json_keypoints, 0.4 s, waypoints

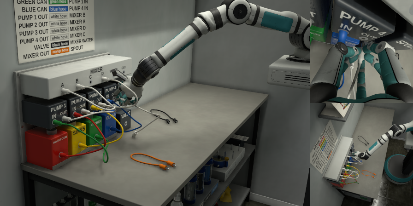R 739 391 192, 67 -27 -69, -51 -85 -16, 15, tips 0 -14 144, 18 -6 145, 9 10 143, -12 15 145, -14 -6 143. Base. Camera -110 1666 641, 45 -84 -29, -88 -48 3
{"arm": {"points": [658.1, 423.4, 274.5, 747.6, 405.8, 194.6, 729.9, 376.1, 189.0], "thumb": [0.0, -13.9, 143.6], "index": [17.6, -5.9, 144.8], "middle": [8.9, 10.1, 143.4], "ring": [-11.6, 15.3, 145.2], "little": [-13.5, -6.5, 143.4]}, "base": [0.0, 0.0, 0.000]}

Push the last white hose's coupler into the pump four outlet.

{"arm": {"points": [662.6, 422.1, 279.8, 744.6, 399.4, 194.6, 734.2, 382.3, 191.6], "thumb": [0.0, -4.9, 138.7], "index": [1.6, 0.0, 134.7], "middle": [-0.1, -0.9, 135.1], "ring": [-0.2, 0.7, 134.4], "little": [-0.8, -0.3, 135.0]}, "base": [0.0, 0.2, 0.000]}
